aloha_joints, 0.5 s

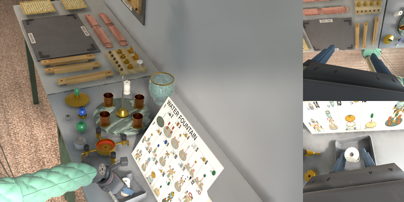R joints 80 71 -111 115 -134 29 -141, 719 -369 34, 56 31 -77, 48 -88 0, 46. L joints -30 87 58 114 99 -116 24, 518 636 477, 0 0 -100, 0 -100 0, 110. Torso joints 719. Base. Camera 631 -1426 1185, 12 80 -58, 99 -11 5
[-0.521, 1.521, 1.006, 1.991, 1.736, -2.025, 0.423, 1.00, 1.398, 1.241, -1.929, 2.007, -2.335, 0.504, -2.462, 0.42, 0.719, 0.000, 0.000, 0.000]

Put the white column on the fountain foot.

[-0.521, 1.520, 1.007, 1.992, 1.736, -2.026, 0.423, 1.00, 1.428, 1.257, -1.926, 2.028, -2.291, 0.526, -2.494, 0.49, 0.720, 0.000, 0.000, 0.000]
